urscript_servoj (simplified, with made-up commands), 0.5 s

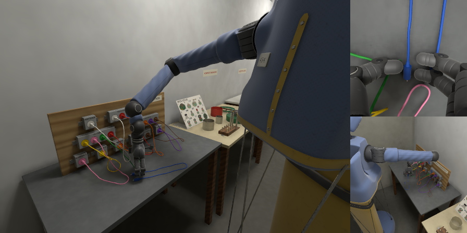R joints 69 61 -104 109 -56 -17 31, 596 -374 13, 4 10 -99, -20 98 9, 20, tips 0 -21 156, 15 22 160, -15 21 160. Torso joints 884. Base. Camera 501 461 610, -13 -94 -31, -99 13 0
servoj([1.2043, 1.0612, -1.8185, 1.8943, -0.9759, -0.3022, 0.5362])
rq_move(222)
set_thumb([0.000, -0.021, 0.156])
set_index([0.015, 0.022, 0.160])
set_middle([-0.015, 0.021, 0.160])
set_torso([0.884])
set_base([0.000, 0.000, 0.0000])

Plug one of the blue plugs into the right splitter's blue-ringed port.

servoj([1.1924, 1.0543, -1.8206, 1.8783, -0.9612, -0.3024, 0.5164])
rq_move(216)
set_thumb([0.000, -0.024, 0.160])
set_base([0.000, 0.000, -0.0002])
